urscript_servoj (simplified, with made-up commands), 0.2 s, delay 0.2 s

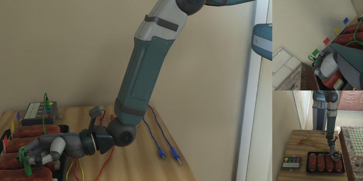R joints -13 86 74 -60 90, 763 199 81, 63 76 -14, 76 -64 -11, 0, tips 19 37 105, 19 57 108, 6 45 63. Torso joints 810. Base. Camera 583 795 444, -10 -94 -32, -99 11 0
servoj([-0.2289, 1.5050, 1.2868, -1.0467, 1.5722])
rq_move(255)
set_thumb([0.019, 0.037, 0.105])
set_index([0.019, 0.057, 0.108])
set_middle([0.006, 0.045, 0.063])
set_torso([0.810])
set_base([0.000, 0.000, 0.0000])

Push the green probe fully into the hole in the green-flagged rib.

servoj([-0.2291, 1.4994, 1.2935, -1.0473, 1.5770])
set_thumb([0.020, 0.048, 0.099])
set_index([0.021, 0.045, 0.100])
set_middle([0.006, 0.044, 0.067])
set_base([0.000, 0.000, -0.0005])
